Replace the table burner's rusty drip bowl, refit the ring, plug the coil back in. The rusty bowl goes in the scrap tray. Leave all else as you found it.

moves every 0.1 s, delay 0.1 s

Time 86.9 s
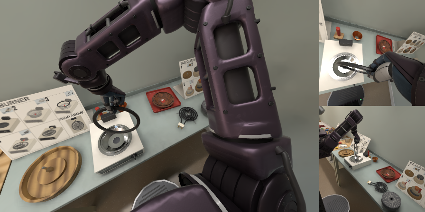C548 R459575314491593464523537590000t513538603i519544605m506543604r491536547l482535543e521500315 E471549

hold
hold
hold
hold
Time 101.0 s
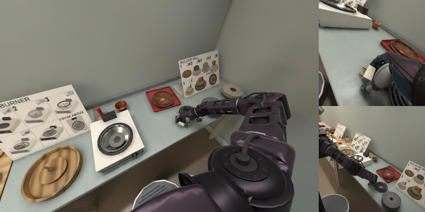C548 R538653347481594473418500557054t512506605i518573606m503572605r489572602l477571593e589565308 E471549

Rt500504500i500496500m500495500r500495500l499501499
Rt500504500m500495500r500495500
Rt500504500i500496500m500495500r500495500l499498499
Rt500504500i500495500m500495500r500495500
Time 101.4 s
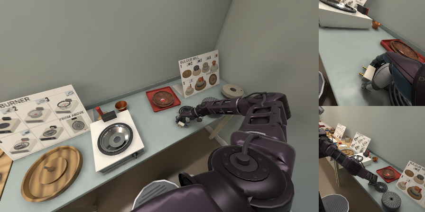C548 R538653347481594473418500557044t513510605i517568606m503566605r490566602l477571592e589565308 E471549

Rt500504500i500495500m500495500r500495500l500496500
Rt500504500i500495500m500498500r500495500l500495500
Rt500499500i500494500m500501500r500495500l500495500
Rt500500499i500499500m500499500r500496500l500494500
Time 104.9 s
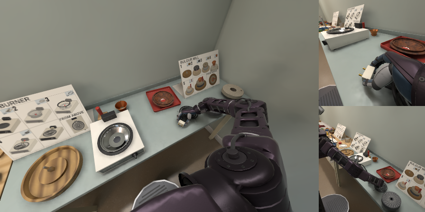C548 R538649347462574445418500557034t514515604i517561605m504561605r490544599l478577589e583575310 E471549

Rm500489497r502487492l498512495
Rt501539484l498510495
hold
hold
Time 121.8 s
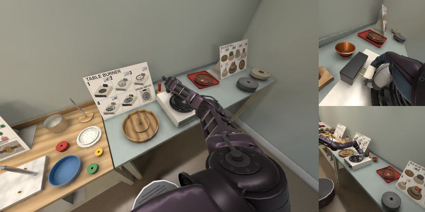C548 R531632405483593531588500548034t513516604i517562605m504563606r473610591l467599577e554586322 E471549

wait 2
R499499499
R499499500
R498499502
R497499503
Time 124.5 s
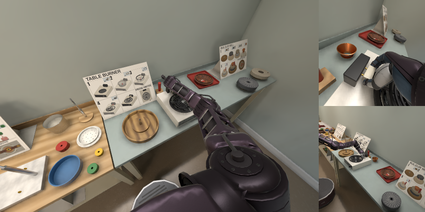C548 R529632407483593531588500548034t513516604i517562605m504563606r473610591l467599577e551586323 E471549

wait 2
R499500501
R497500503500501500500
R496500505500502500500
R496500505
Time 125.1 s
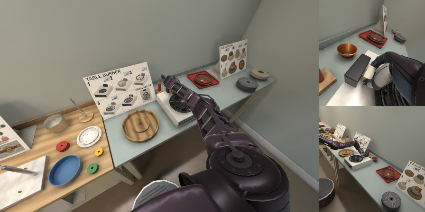C548 R529632409483593532588500547034t513516604i517562605m504563606r473610591l467599577e549586324 E471549

R497500505500501500500
R496500505500501500500
hold
hold
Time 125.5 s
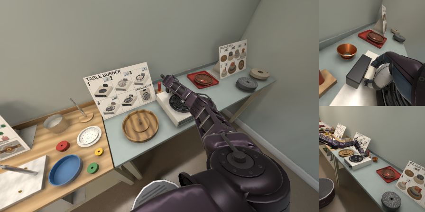C548 R528632410484594531589500545034t510516604i516562605m503563606r473610591l467599577e546585325 E471549

R497501504
hold
hold
R496501505
R496501506
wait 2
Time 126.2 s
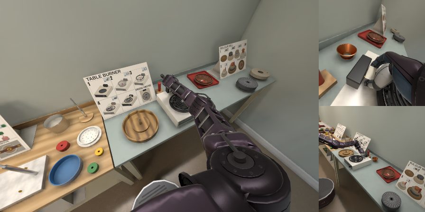C548 R528632410484594531589501545034t509516604i516562605m503563606r473610591l467599577e545585326 E471549

R496501505
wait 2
R499501501501498500500
R501501497501497500500
R502501495
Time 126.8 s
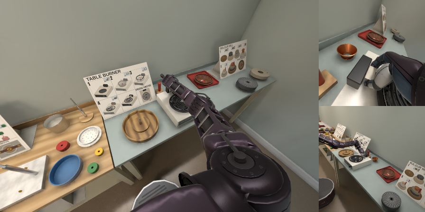C548 R529632410483593531589500546034t510516604i516562605m503563606r473610591l467599577e547585325 E471549

R502500494
R502500494
R501500495
hold
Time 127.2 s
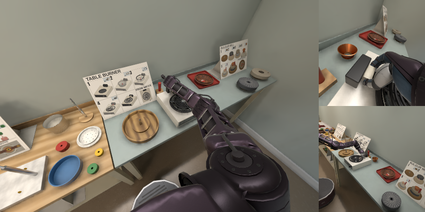C548 R529632408483593532588500548034t513516604i517562605m504563606r473610591l467599577e550586323 E471549

R501500496499500500500
hold
hold
hold
R501500497t502520495i499488498m500493498r499499500l502500500
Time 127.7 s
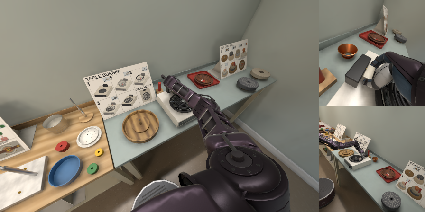C548 R529632408482593531588500548034t514516604i518562605m504563606r473610591l467599577e550586323 E471549

R500499498t499500500i500499500m500499500r500500499l500501500
Rt500498500i500502500m500502500r500501500
Rt500496500i500504500m500504500r499501500
Rt500490499i500510499m500510499r504496504l503498503
Rt499483499i500516499m499515499r507491506l504494505
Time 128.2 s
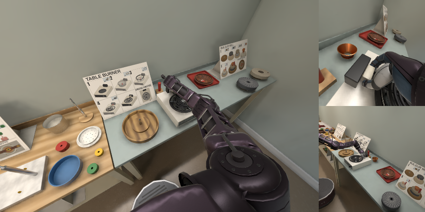C548 R529632408483593531588501548041t514512605i518566606m505566606r474610591l467598577e550586323 E471549

Rt499489500i500510500m499510500r510487508l505495504
Rt499495500i500504500m499504500r507490506l505492506
Rt500501500r508489505l505496503
Rt500502500r506492503l504497503
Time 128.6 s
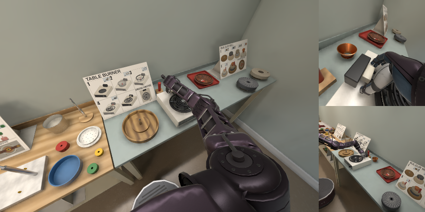C548 R529632408483593531588501548064t513500604i518577605m504577606r484598599l473591583e550586323 E471549

Rl503497502
R499499499r502496501
Rr501494501l501495503
Rr500493501l500495503
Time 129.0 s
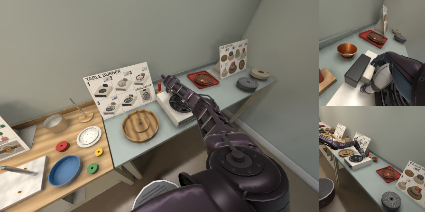C548 R529632408483593531588501548062t513502604i518577605m503577606r489590602l477587586e549586323 E471549

Rr500490500l500493503
Rr500491500l500493503
hold
R500494499t500489500i500511500m500511500r500508500l500505498
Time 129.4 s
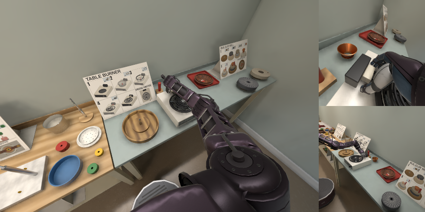C548 R529632408483593531588501548062t513502604i518577605m503577606r489579602l477579590e549586323 E471549

R500487499t500488499i500512499m500513500r500509500l500508496
R500477498501499500500l500508496
R501469496501498500500i500503499r500505500e518480504
R505461490502495501500e536466503
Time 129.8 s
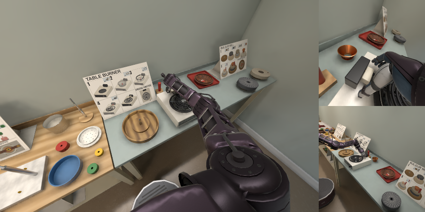C548 R529627408482593531588500548081t512490603i518586605m503589606r489587602l477585587e552583324 E471549

R512456480503491502500e552461497
R517453471503487503500e562460487
R518452467503485504500e560463480
R518453467503484504500
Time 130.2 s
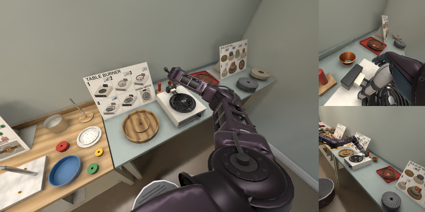C548 R533611401476591533581500558081t513490603i518589604m503590606r489590602l477586587e572569320 E471549

R516456468503485504500
R514462473503487503500
R510471480502490502500
R506481488501493501500
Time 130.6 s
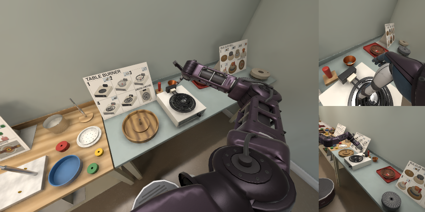C548 R539595390467589532570500572081t513490603i518589604m503590606r489590602l477586587e587560312 E471549

hold
hold
R499499499
hold
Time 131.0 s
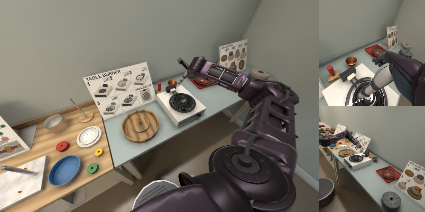C548 R540592388465588531566500575081t513490603i518589604m503590606r489590602l477586587e589558310 E471549

hold
hold
hold
hold
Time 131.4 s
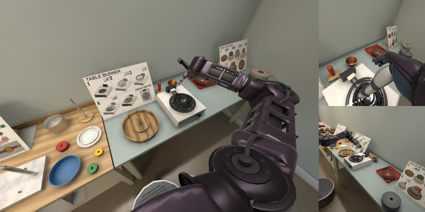C548 R540592388465588531566500575081t513490603i518589604m503590606r489590602l477586587e589558310 E471549

hold
hold
hold
hold
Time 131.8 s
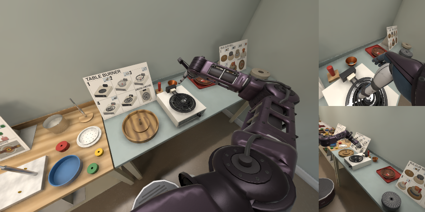C548 R540592388465588531566500575081t513490603i518589604m503590606r489590602l477586587e589558310 E471549

done
